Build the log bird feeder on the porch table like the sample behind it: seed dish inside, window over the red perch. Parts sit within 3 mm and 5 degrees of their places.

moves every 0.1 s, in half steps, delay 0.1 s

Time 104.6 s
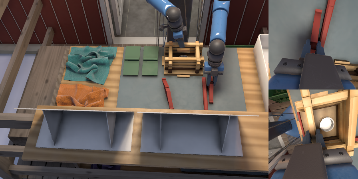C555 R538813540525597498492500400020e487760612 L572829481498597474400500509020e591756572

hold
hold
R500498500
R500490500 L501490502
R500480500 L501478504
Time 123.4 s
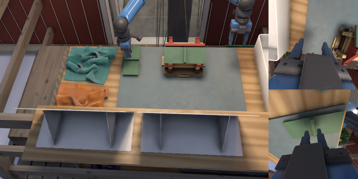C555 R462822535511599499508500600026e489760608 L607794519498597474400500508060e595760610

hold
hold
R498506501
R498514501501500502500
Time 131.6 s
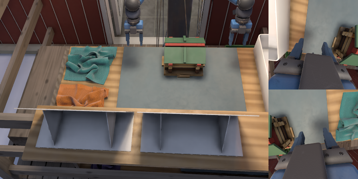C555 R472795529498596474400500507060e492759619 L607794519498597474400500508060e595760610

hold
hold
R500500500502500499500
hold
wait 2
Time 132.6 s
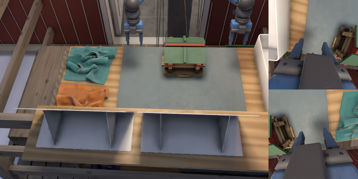C555 R472795529499597474400501507060e492759619 L607794519498597474400500508060e595760610

done
